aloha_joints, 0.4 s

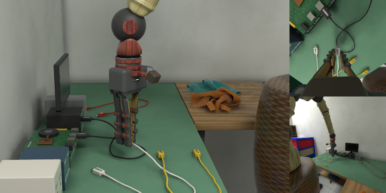R joints -51 19 35 96 1 29 46, 362 412 66, 0 1 -100, 7 -100 -1, 16. Torso joints 246. Base. Camera -336 1111 432, 65 -71 -26, -74 -68 0
[-0.887, 0.335, 0.615, 1.674, 0.017, 0.500, 0.800, 0.12, 0.246, 0.000, 0.000, 0.000]

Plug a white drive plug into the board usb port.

[-0.747, 0.363, 0.562, 1.602, 0.007, 0.610, 0.144, 0.00, 0.246, 0.000, 0.000, 0.000]
